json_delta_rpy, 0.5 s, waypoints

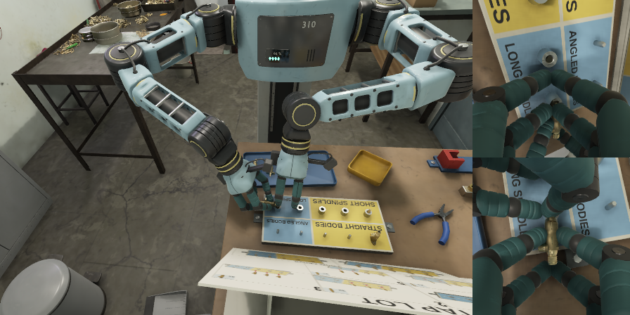R 505 -70 26, 14 50 -85, 98 -17 6, 5, tips 19 -10 131, 19 11 131, -19 5 130, -19 -5 130. L 503 -10 42, 38 -5 -92, 91 -14 38, 0, tips 19 6 130, 19 -7 130, -19 -6 130, -19 8 131. Base. Camera 845 -66 567, -67 -11 -74, -10 99 -6

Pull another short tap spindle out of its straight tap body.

{"right": {"position": {"x": -0.5, "y": 0.7, "z": -3.2}, "grip": 0.00, "thumb": {"thumb_x": 0.0, "thumb_y": 18.2, "thumb_z": -9.1}, "index": {"index_x": 0.0, "index_y": -29.9, "index_z": -18.0}, "middle": {"middle_x": 0.0, "middle_y": -25.0, "middle_z": -17.0}, "ring": {"ring_x": 0.0, "ring_y": 25.0, "ring_z": -16.0}}, "left": {"position": {"x": -1.1, "y": 0.9, "z": -17.9}, "rotation": {"roll": 0.1, "pitch": 0.2, "yaw": 0.4}, "thumb": {"thumb_x": 0.0, "thumb_y": -3.1, "thumb_z": 0.0}, "index": {"index_x": 0.0, "index_y": 3.3, "index_z": -1.5}, "middle": {"middle_x": 0.0, "middle_y": 2.7, "middle_z": -1.2}, "ring": {"ring_x": 0.0, "ring_y": -5.8, "ring_z": -1.4}}, "base": {"forward": 0.0, "left": 0.1, "turn_left": 0.0}}
